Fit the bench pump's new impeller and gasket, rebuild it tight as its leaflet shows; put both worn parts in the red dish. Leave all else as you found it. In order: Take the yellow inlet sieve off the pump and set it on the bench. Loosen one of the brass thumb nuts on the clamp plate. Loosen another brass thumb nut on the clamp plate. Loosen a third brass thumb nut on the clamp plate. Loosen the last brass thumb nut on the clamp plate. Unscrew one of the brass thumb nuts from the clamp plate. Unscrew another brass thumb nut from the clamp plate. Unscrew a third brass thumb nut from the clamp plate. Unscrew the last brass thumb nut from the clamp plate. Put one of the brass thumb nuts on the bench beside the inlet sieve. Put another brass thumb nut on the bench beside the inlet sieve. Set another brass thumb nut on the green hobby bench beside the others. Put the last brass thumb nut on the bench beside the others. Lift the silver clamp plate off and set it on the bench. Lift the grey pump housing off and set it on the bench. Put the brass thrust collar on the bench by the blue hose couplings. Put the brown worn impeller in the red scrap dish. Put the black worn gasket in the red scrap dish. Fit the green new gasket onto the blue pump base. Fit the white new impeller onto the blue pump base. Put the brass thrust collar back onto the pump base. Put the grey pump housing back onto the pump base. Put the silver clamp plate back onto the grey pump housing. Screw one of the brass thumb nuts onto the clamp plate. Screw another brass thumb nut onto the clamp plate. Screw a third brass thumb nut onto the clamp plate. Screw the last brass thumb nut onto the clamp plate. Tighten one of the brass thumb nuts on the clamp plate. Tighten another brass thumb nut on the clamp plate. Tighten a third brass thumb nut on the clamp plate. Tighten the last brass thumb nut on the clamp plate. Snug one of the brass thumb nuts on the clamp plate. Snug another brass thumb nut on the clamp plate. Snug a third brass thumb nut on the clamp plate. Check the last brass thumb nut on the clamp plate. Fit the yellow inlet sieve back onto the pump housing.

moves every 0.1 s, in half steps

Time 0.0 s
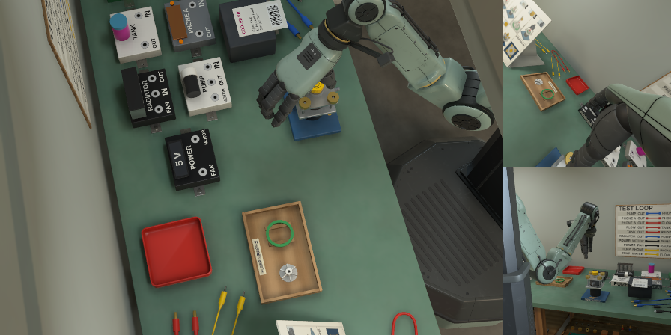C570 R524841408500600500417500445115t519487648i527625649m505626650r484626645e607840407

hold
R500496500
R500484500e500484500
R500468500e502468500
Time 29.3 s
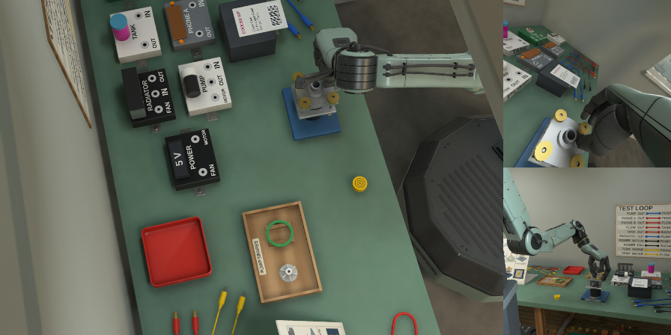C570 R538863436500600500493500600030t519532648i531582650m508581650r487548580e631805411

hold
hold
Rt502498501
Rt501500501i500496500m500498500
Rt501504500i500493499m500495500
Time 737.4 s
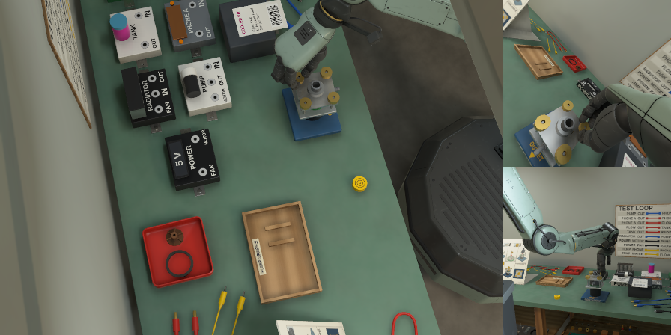C570 R524864434500600500414500449013t519540648i531571650m508572649r486551567e629803428

R498500500500532500500
R498500500500542500500
R498500500502546500500
R498500500502544500500
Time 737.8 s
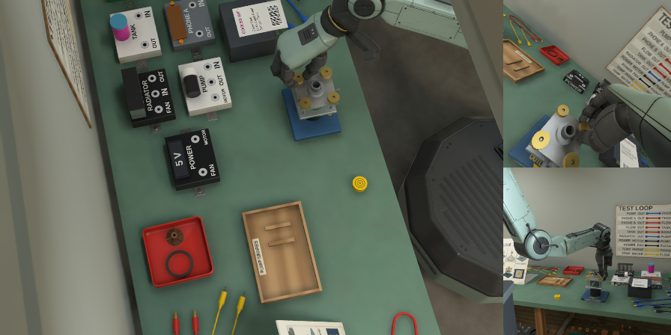C570 R524865434500600500402500479012t519540648i532571650m508572649r486551567e635806424

R498500500500538502500
R498500500500524502500
R498500502502508500500
hold
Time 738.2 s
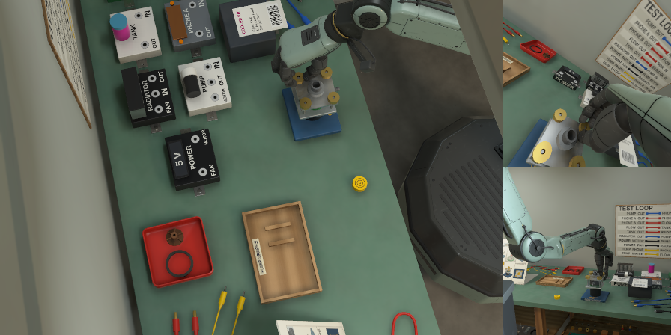C570 R524865434500600500400500493012t518540648i532570650m508572649r486551567e638808421

hold
R500500500t503518494i498491497m499492497
Rt499500500i500500501m500499500
Rt500499500i500501500m500501500
hold
Rt500500499i500501499m500501499
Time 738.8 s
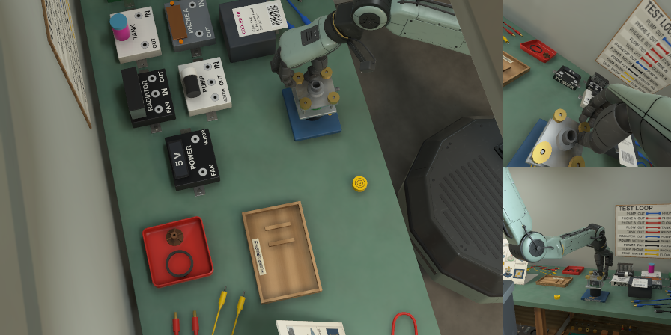C570 R524864434500600501400500493017t518537649i532572650m508574650r486551567e638808421

Rm500501500
Rt500496500i500505500m500505500r500500501
Rt501492500i500510500m500510500r500498506
Rt501493500i499511499r500499506
Rt501497500i499505500m500503500r500499506
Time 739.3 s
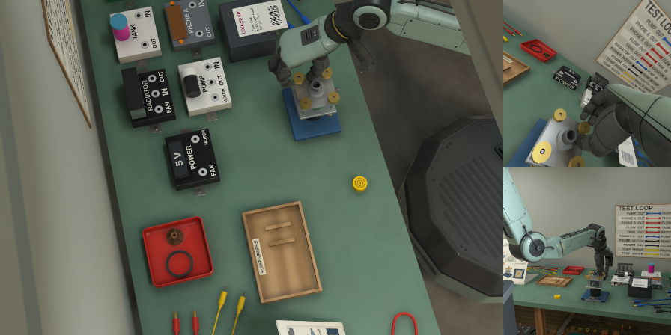C570 R524864434500600501400500493032t519531648i532581650m508582649r486550572e638808421

Ri499500500r500499506
Rr500499506
R502494500r500499504
R502490500
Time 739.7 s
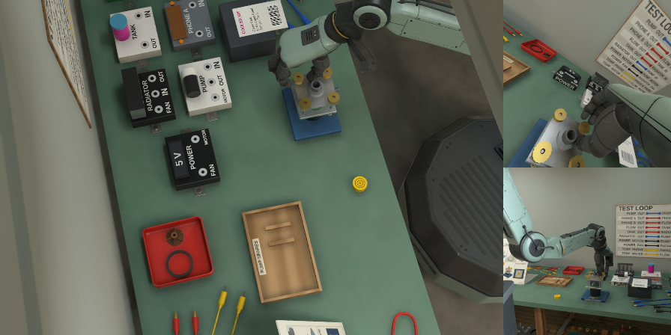C570 R524864434500600501400500493032t519531648i531582650m508582649r486549578e638808421

R498490500500484500500
R498494502500462500500
R498496504498448500500r500500501
R498498502498440498500
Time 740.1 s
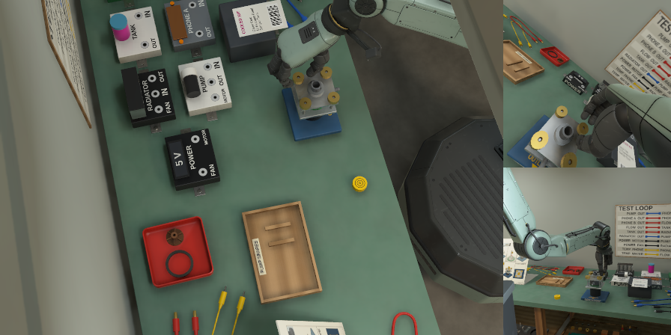C570 R524863434500600501405500469032t519531648i531581650m508582649r486549579e634806424

R498500502500436498500
R500500500500434500500
R500498500498434500500
R500498500498434498500
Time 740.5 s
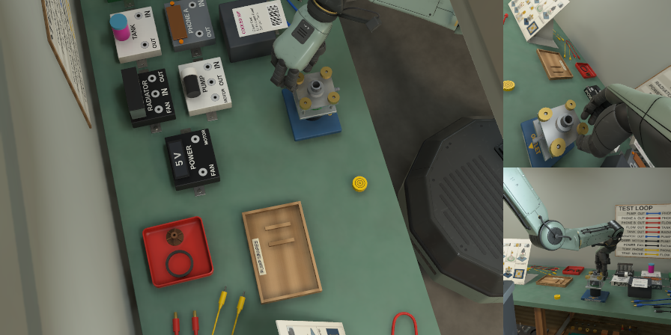C570 R524863434499600501432500427032t519531648i531581650m508582649r486549580e622799431

R500498502498438498500
R500498502498446500500
R500502500500466500500
R500508498500488498500
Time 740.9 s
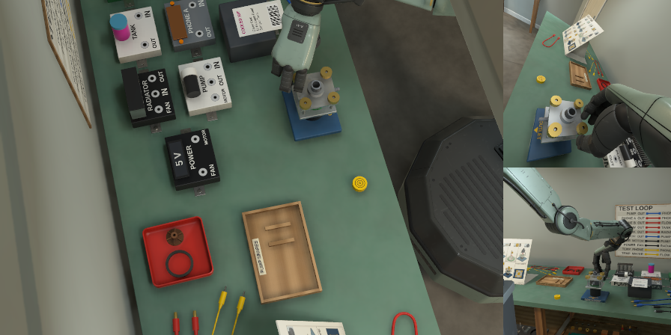C570 R524863434499600500465500406032t519531648i531581650m508582649r486549580e609788436

R502508498
R502504500
R500504502
hold
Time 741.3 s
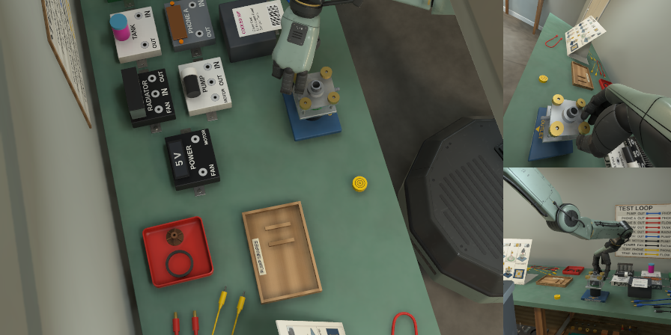C570 R524864434500600500466500406032t519531648i531581650m508582649r486549580e608787437

R500500500
hold
hold
hold
Rt500501500i500498500m500498500
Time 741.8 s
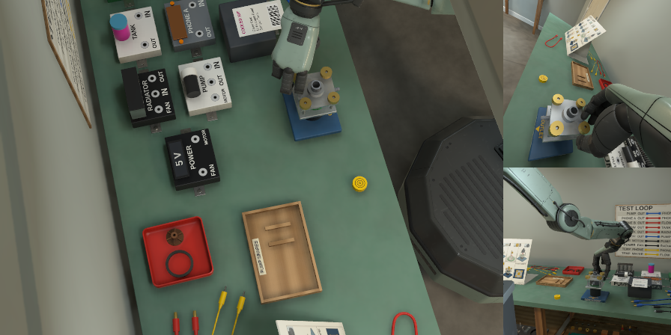C570 R524864434500600500466500406032t519531648i531581650m508582649r486549580e608787437

Rt500504500i500496500m500496500
Ri500496500m500496500
Rt500504500i500495500m500496500
Rt500503500i500495500m500496500
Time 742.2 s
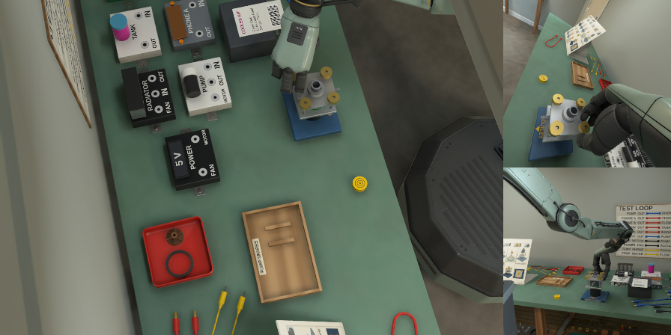C570 R524864434500600500466500406024t519534648i531577650m508577649r486549580e608787437

Rt500503500i500495500m500496500
Rt500503500i500495500m500496500
Rt500503500i499500500m500501500
Rt501507498i499496498m500497498r500500499
Rt502520493i498490496m500491496r500500496
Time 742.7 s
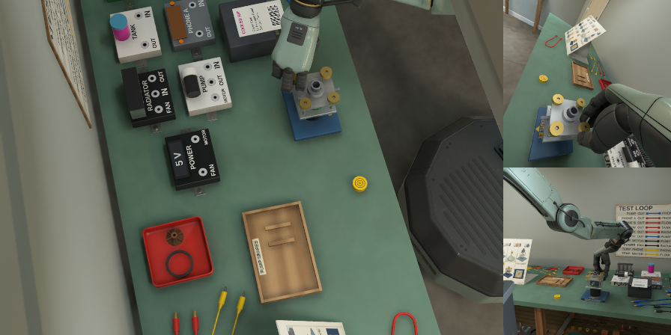C570 R524864434500600500466500406018t519537649i531574650m508575649r486549580e608787437

Rt504531488i498483494m499484493
Rt503531487i497483494r500500496
Rt503531488i497483494m499485494r500500497
Rr500500497
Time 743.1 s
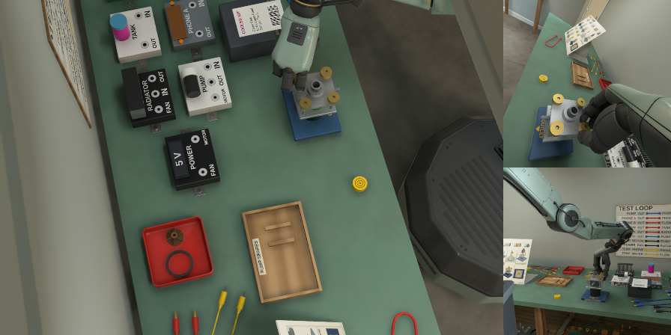C570 R524865434500600500465500406013t520540648i531572650m507571649r487549574e608787437

Rr500500497
Rt503531487i497483494r500501497
hold
Rr500501497
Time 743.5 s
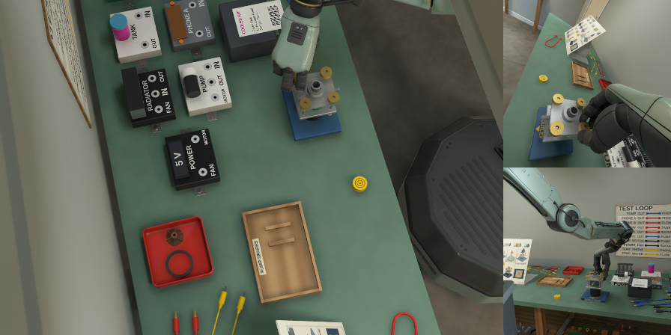C570 R524865434500600500465500406013t520540648i531572650m507571649r486550571e608787437

R500500498500504500500
R500500498500520500500t502531487i497482493r500501497
R500500498500536500500
R500500498502546500500
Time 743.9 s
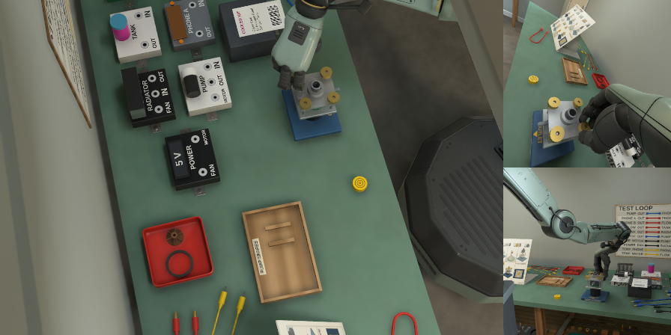C570 R524865434501600500448500415012t517540648i532571649m507571649r486551568e613792435

R500500500502552502500
R498498500500554502500
R498498500500552500500t509530487i496485494m500486493r500501499
R498500502502548500500
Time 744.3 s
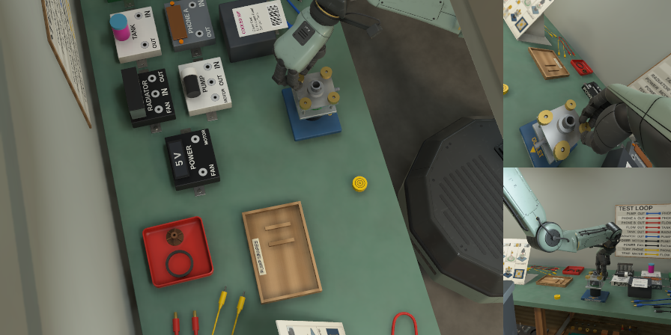C570 R524865434501600500419501442011t513541647i532569649m508573649r486551567e626801429

R498498502502538502500t512530488m500485493
R498498502502520502500
hold
Rt513531488m499484493
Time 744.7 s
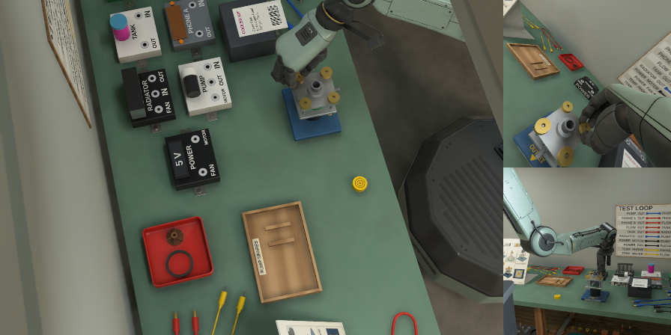C570 R524865434500600500412500453011t513540647i532569649m508573649r486552567e631804427

R498498502500500500500
Rt509521493i497491496m499489495
R500498500t502505499i499498499m500497499
Rt500499500i500501500m500501500
R500500500
Rt501500500i500501500m500501500
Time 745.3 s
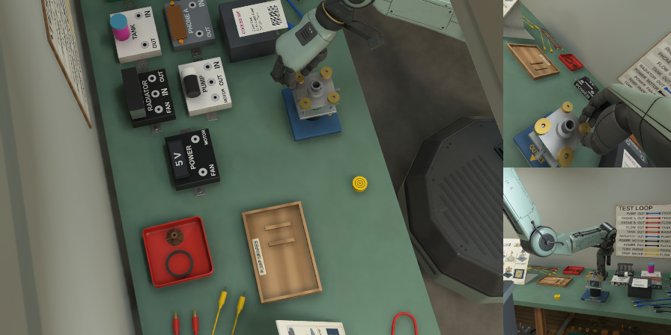C570 R524864434500600500412500453016t513538647i532571649m508575650r486552567e631804427

Rt501500500i500501500
Rt501497500i500504500m500503500
Rt503492500i500509500m500508500r500498505
Rt505493501i500511500m500509500r500498506
Rt505496501i499507500m500504500r500499508
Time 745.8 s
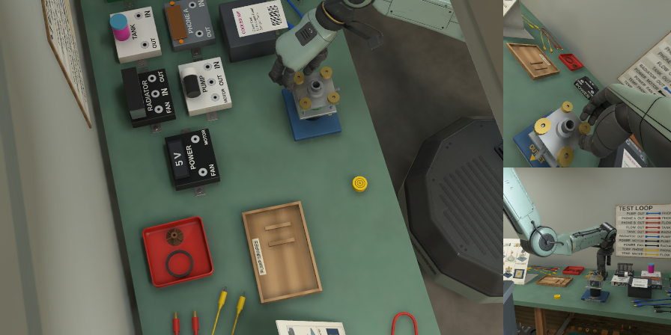C570 R524865434500600500412500453030t515532648i532579649m508582650r486550571e631804427

R502494500i499501501m500499500r500499507
R502476500r500499506
R500460500t501501500r500499504
R500454498500494500500
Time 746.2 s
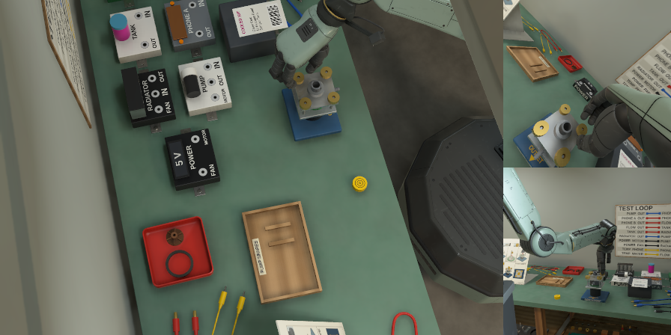C570 R524860434500600500412500453031t519531648i531581650m508581650r487549579e631804427

R507454495500482498500
R515462489500464498500
R523472486500448500500
R530482481498442500500
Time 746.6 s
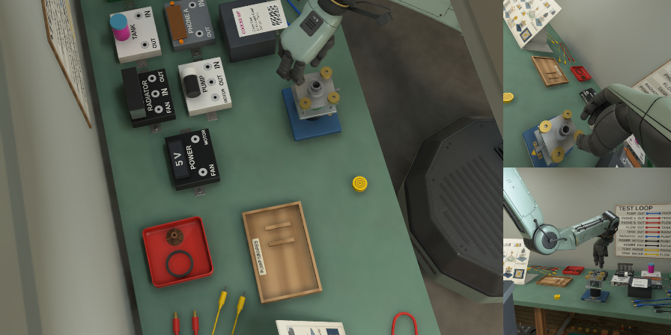C570 R528851432499600501427500432030t519532648i531580650m508581650r487549579e628802428

R536490477498440498500
R538496475500440498500
R537502473500440498500
R537510473498440496500
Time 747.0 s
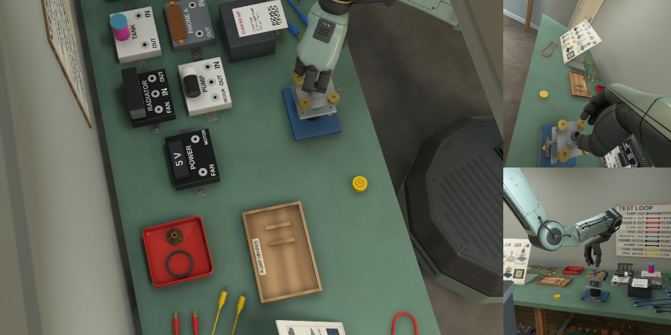C570 R536850426499600501464501407030t519532648i531580650m508581650r487549579e624800430

R534516477498440498500
R528522484500446498500
R519526488500458498500
R509524493498474498500
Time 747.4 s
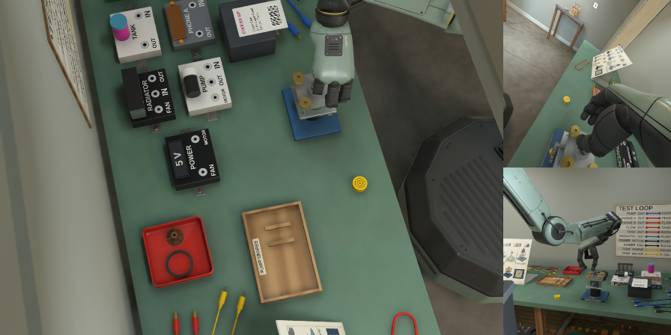C570 R542855423499600501503501400030t519532648i531580650m508581650r487549579e618797429

R504522496500488498500
R502512500
R502504500500500500500
hold
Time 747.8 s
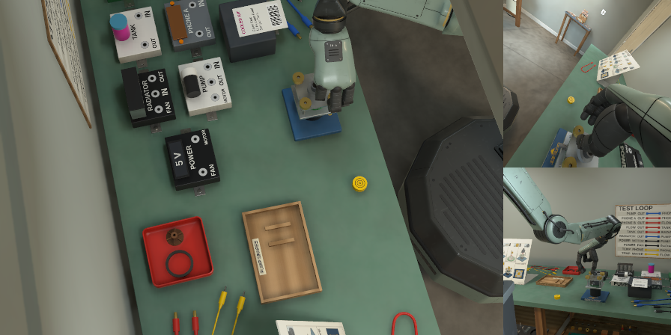C570 R542858422500600501509501400030t519532648i531580650m508581650r487549579e617796429

hold
hold
hold
hold
R500516500
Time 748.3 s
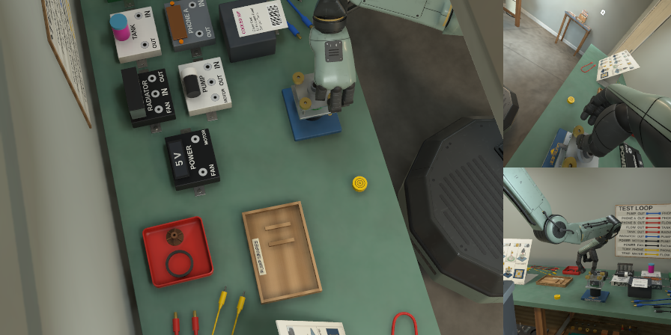C570 R542858422500600500509500400030t519532648i531580650m508581650r487549579e617796429

R500532500
R498532500
R500524500
R500512500
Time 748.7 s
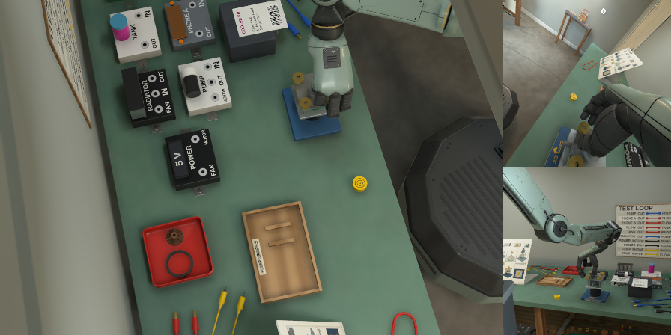C570 R542864422500600500509500400030t519532648i531580650m508581650r487549579e616795429

hold
hold
hold
Rt500501500i500497499m500499500
Rt500504500i500494499m500496500
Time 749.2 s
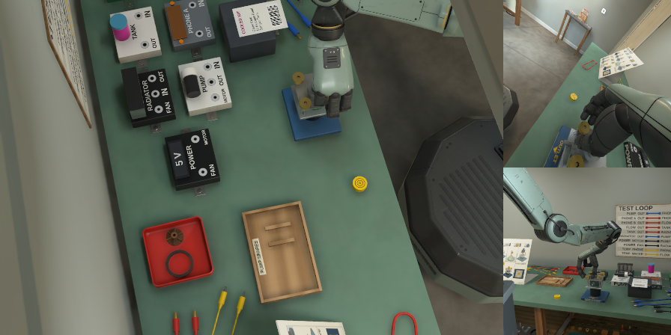C570 R542864422500600500509500400028t519532648i531579650m508580650r487549579e616795429

Ri500494500m500496500
Rt500504500m500496500
Rt500504500i500501500m500496500
Rm500496500
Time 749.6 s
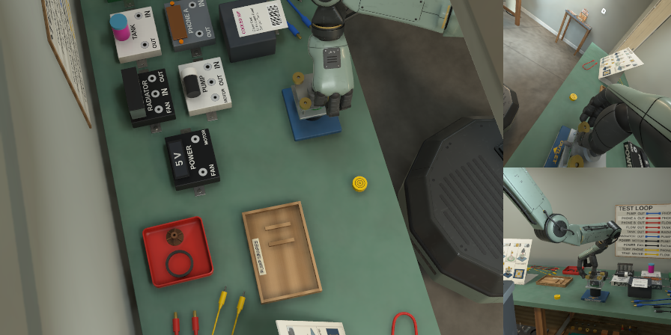C570 R542864422500600501509501400020t519537649i531576650m508575650r487549579e616795429

Rt500504500m500495500
Rt500499500m500495500
Rt501505499i499497500m500498499
Rt502516495i499492498m499493496r500500497
Rt503527490i498487496m499489494
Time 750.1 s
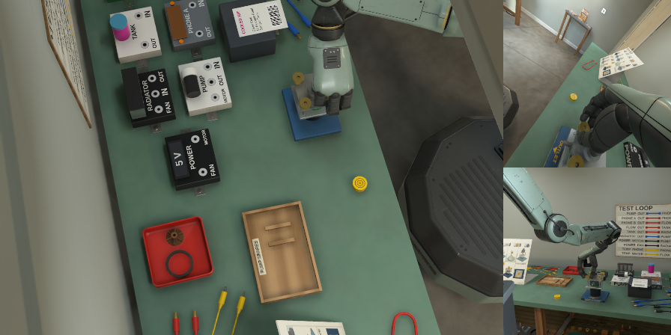C570 R542864422500600501509501400016t519538648i531575650m508572650r487549579e616795429

Rr500500496
Rt503523492m500490496r500500497
Rt503524491m500489495r500500497
Rt503523492r500500497
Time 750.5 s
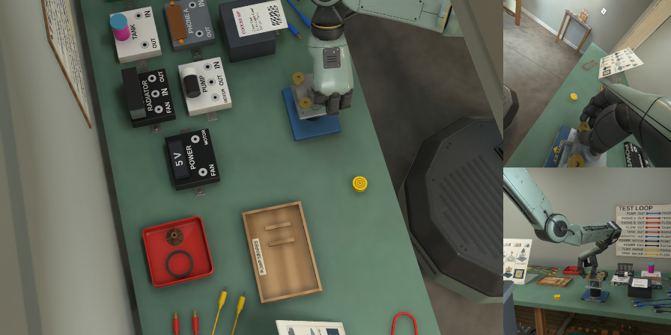C570 R542864422500600500509500400014t519540648i531574649m508572649r487549574e616795429

Rm499490496r500501497
Rr500501497
hold
R502500498500502500500r500501497
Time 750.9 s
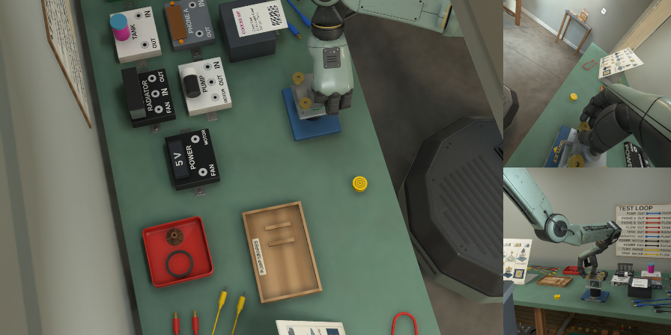C570 R542864422500600500509500400014t519540648i531574649m507572649r487550571e616795429

R500500498500516500500
R500500498500532500500t504526491i498488496m500488495r500501498
R502500498500542500500t504529489i498486495m500487494r500501498
R500500498500546500500t504528489
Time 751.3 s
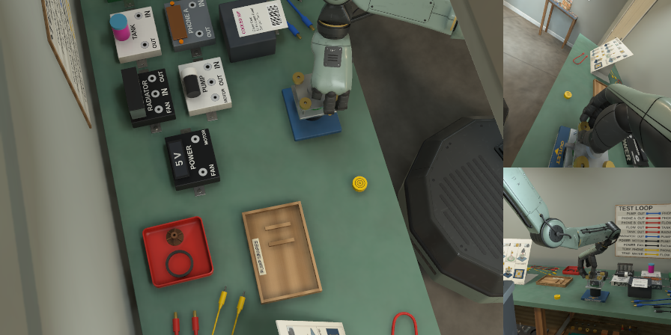C570 R542864423500600500488500401014t518540648i531574649m508572649r486551568e622799429

R500500498500548500500t505529489r500501499
R502500498500550502500t506532487i497485495m499485493
R502500498500546502500i497486495
R500500498500536500500t508533486
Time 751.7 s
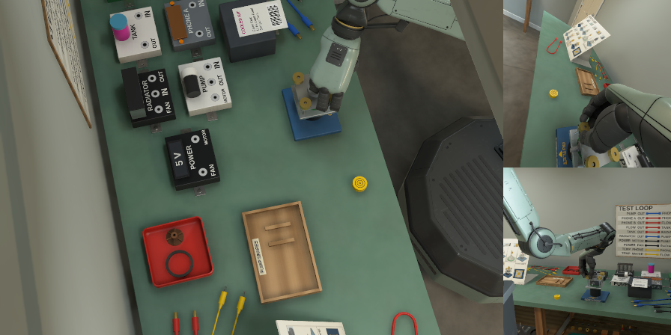C570 R542864422500600500454500411014t516540648i531573649m509572649r486552567e634806426

R500500500500522500500
hold
hold
R500500498500516500500
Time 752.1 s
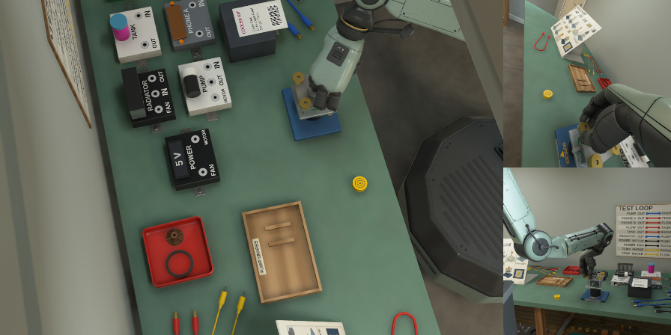C570 R542864422500600500446500416013t516540648i531573649m509573649r486552567e636807425

R500500498500534500500t510532487m498483492
R500500498500544500500
R500500498500548500500t511533486
R498500498502546500500
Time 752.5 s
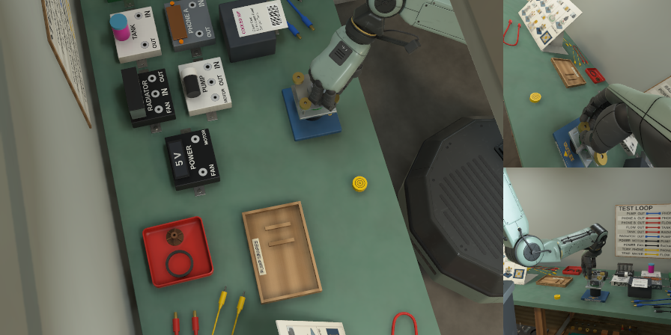C570 R542864423501600500423500436011t515541648i531573649m507570648r486552567e645810422

R500500496502538500500t512532487i497485495m500488494
R500500496500524502500
hold
Rt513533486i497485494
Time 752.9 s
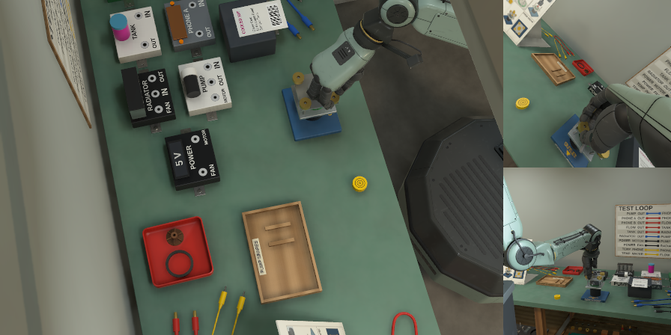C570 R542864423500600500413500452011t515541648i531573649m507569648r486552567e649812420

hold
Rt510525491i498488496m500492496
R500500498t503509498i499496499m500497499
R500500500t500499500i500501500m500501500
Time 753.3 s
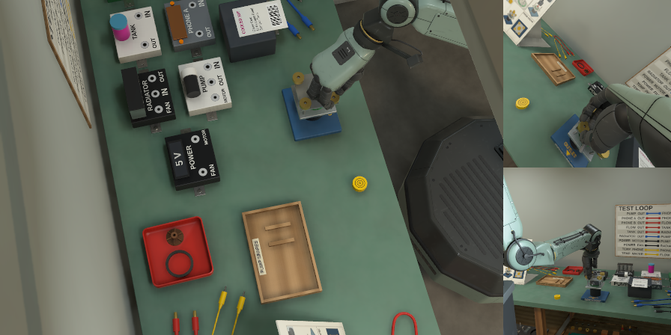C570 R542864423500600500413500452012t515540648i532573649m507569648r486552567e650812420

hold
Rt500499500i499501500
Rm500501500
Rt500498500i500503500m500503500
Rt502493500i500507500m500509500r500499504
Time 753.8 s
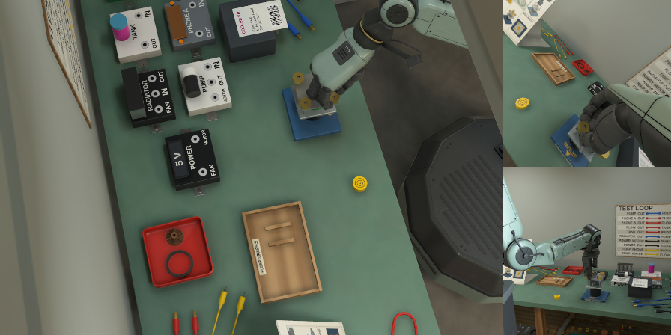C570 R542864423500600500412500452017t515538648i531576650m507571648r486552567e649812420

Rt504491500i500509500m501512501r500497507
Rt504494500i500505500m501512501r500497509
Rt502498500i500501500m501510501r500498508
R500498500i500498500m501506501
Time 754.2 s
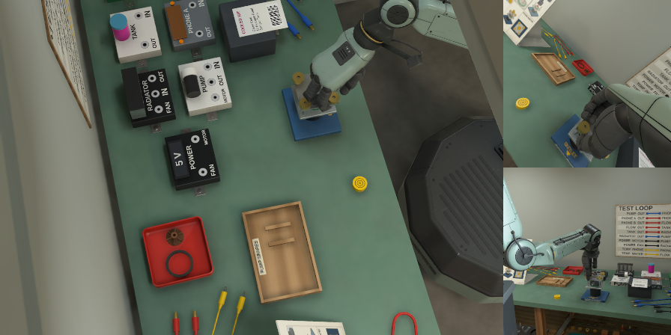C570 R542865423500600500412500452035t519530648i531583650m508584649r487548576e650812420

R500494500t501501500r500500503
R500490500500496500500t501501501m500500501
R498490498500478500500m500495500r500500501
R498494498500458500500
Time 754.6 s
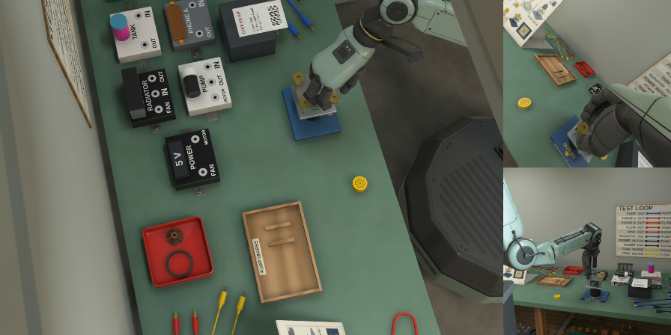C570 R542863422500600500416500445034t519531649i531581650m509586650r487548579e648811420

R498496500500446500500m500496500
R498500502500438498500
R498500500500434498500
R500498500498434500500
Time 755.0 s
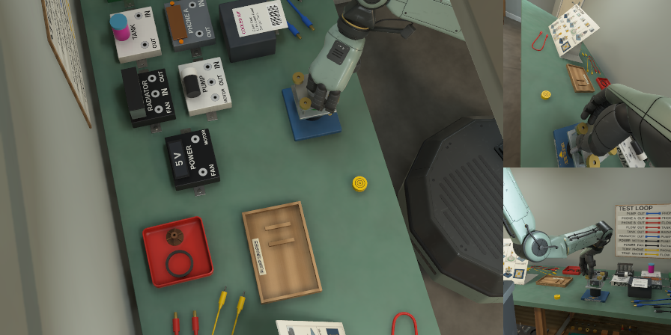C570 R542863422500600501444500417032t519531649i531581650m509582650r487548579e635806425

R500498500498434500500
R500498500500436498500
R500498500500442498500
R500500500500450498500
